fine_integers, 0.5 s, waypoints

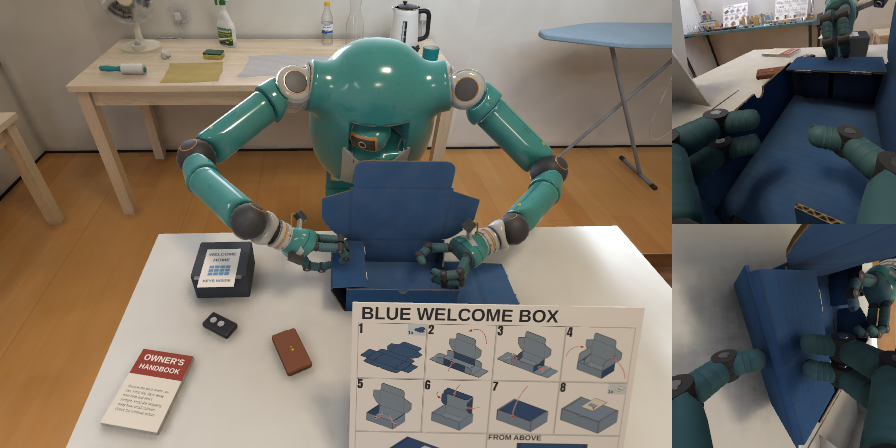R 531 -122 64, -11 78 -62, 20 63 75, 27, tips 0 -23 129, 12 21 131, -12 22 129. L 566 67 72, 37 -91 -19, -93 -34 -16, 37, tips 0 28 130, 12 -26 130, -12 -27 131. Base. Camera 1193 -157 734, -77 3 -64, 3 100 1
53050,-12247,6441,-1937,-26618,-12676,2745,0,-2302,12929,1152,2077,13078,-1152,2228,12926,56588,6688,7162,15855,-12697,14667,3705,0,2765,12957,1151,-2644,13045,-1152,-2655,13053,0,0,0

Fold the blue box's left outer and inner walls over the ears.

52999,-9684,5725,-1879,-26818,-9108,2560,0,-2175,12947,1151,2102,13090,-1151,2034,13148,56533,6666,6580,15715,-12540,14761,3570,0,2665,12857,1151,-2599,13113,-1151,-2659,13027,-19,-10,7
